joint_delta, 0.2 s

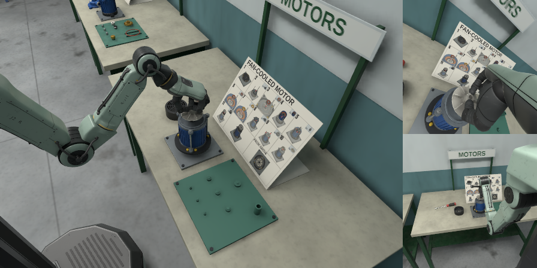R joints 12 17 117 -13 -98 14, 616 -139 183, 2 -1 -100, 85 -53 2, 6, tips 22 38 128, 24 73 131, 8 54 76, -13 51 67. Torso joints 690. Base. Camera 149 -704 835, 46 51 -72, 74 -67 0

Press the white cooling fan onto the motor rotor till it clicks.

R500495496500510502494t502521489i504479487m500499500r500500500 B500500500
